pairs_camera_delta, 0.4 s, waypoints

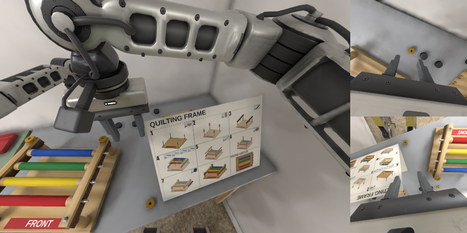R -105 38 281, 0 70 71, -97 17 -17, 46. L -390 -27 585, 0 71 71, 91 -30 30, 46. Base. Head 0 45. Camera 522, 0 -71 -71

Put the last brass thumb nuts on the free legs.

R: position x=+9 y=+28 z=-29 rotation rx=-0.3 ry=-28.1 rz=-28.6 | L: position x=+5 y=+10 z=+10 rotation rx=+0.0 ry=-12.6 rz=-12.6 | base forward=+0 left=+0 turn_left=+0.0
